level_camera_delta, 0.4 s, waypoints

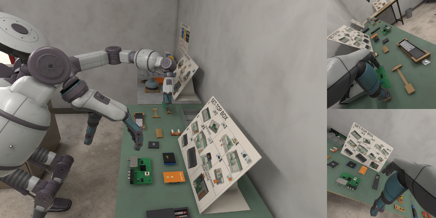R -129 366 444, 0 100 0, 100 0 1, 119, tips 21 -14 152, 30 130 154, 6 130 155. L 48 579 1085, 0 100 0, -12 0 99, 56, tips 21 -6 153, 21 -110 154, 9 -54 89. Camera 655, 3 49 87, 100 -5 0

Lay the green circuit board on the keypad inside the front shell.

R500500500 L378497393497499500497t500498500i500502500m500500500
